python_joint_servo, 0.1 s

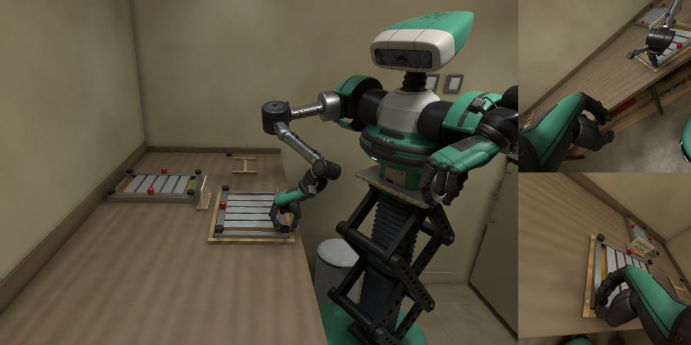R joints 86 23 -102 108 54 -107 139, 424 -62 49, 0 1 -100, 61 -79 -1, 23, tips 14 27 124, 24 64 125, 6 66 125, -10 42 56, -22 41 51. L joints 70 115 -46 136 114 -62 -2, 327 310 284, -1 0 -100, -88 48 1, 16, tips 15 -31 125, 23 -61 126, 7 -62 126, -10 -40 66, -21 -39 59. Torso joints 302. Base. Camera 944 625 573, -49 -79 -38, -86 52 3
right.servo_j([1.493, 0.401, -1.773, 1.894, 0.946, -1.860, 2.429])
right.gripper.move(0.023)
right.move_thumb(0.014, 0.027, 0.124)
right.move_index(0.024, 0.064, 0.125)
right.move_middle(0.006, 0.066, 0.125)
right.move_ring(-0.010, 0.042, 0.056)
right.move_little(-0.022, 0.041, 0.051)
left.servo_j([1.225, 1.999, -0.798, 2.376, 1.998, -1.077, -0.030])
left.gripper.move(0.016)
left.move_thumb(0.015, -0.031, 0.125)
left.move_index(0.023, -0.061, 0.126)
left.move_middle(0.007, -0.062, 0.126)
left.move_ring(-0.010, -0.040, 0.066)
left.move_little(-0.021, -0.039, 0.059)
torso.move(0.302)
base.move(0.000, 0.000, 0.000)

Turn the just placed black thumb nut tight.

right.servo_j([1.548, 0.494, -1.851, 2.030, 0.824, -1.695, 2.209])
right.gripper.move(0.028)
right.move_thumb(0.014, 0.024, 0.124)
right.move_index(0.024, 0.067, 0.125)
right.move_middle(0.006, 0.069, 0.125)
right.move_ring(-0.010, 0.043, 0.056)
right.move_little(-0.021, 0.041, 0.052)
left.servo_j([1.224, 1.999, -0.799, 2.379, 1.995, -1.075, -0.027])
left.move_little(-0.021, -0.039, 0.058)
torso.move(0.303)
